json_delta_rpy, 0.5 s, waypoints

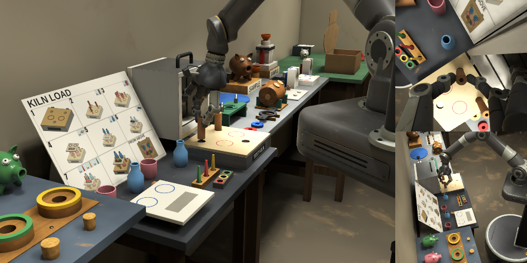R 707 48 129, 6 21 -98, 100 -4 5, 21, tips 0 -23 175, 30 111 168, 0 21 178, -30 111 168. Base. Camera -431 701 534, 83 -46 -32, -49 -87 0

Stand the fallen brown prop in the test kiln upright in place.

{"arm": {"position": {"x": 1.3, "y": -0.3, "z": -5.2}, "rotation": {"roll": -0.2, "pitch": -0.1, "yaw": -0.3}, "grip": 0.04, "thumb": {"thumb_x": 0.0, "thumb_y": 2.6, "thumb_z": -0.7}, "index": {"index_x": 0.0, "index_y": -0.1, "index_z": 0.1}, "middle": {"middle_x": 0.0, "middle_y": -4.1, "middle_z": -1.5}, "ring": {"ring_x": 0.0, "ring_y": 0.4, "ring_z": -0.2}}}
